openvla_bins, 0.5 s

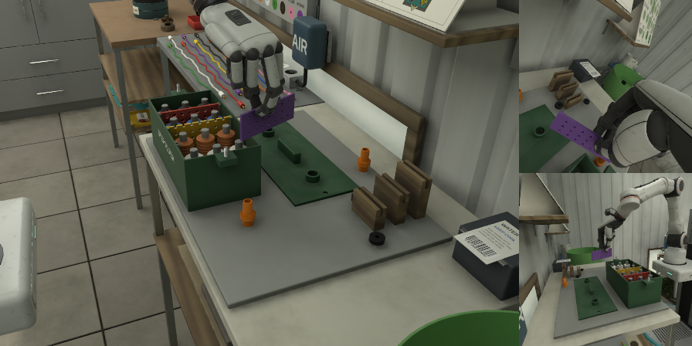R 2 -130 970, 10 89 44, 69 25 -68, 0, tips 21 55 176, 34 77 178, 9 77 178, -15 61 79, -31 60 72. Base. Camera 612, 0 -85 -52

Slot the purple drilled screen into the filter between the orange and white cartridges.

58 122 142 127 184 162 1 128 128 128 128 128 128 128 128 128 128 128 128 128 128 128 128 128 128
